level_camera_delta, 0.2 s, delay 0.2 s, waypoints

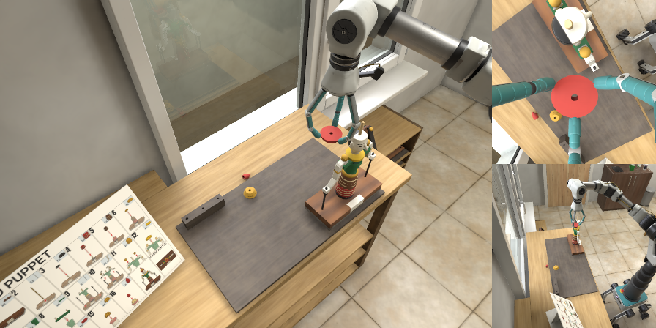R 176 613 611, -1 100 0, -42 -1 -91, 52, tips 0 -32 199, 28 16 200, -27 17 199. Base. Camera 950, -5 76 65, 100 7 0

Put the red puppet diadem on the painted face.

R549452510500505499485t500501501i497499499m502498499 B500499500
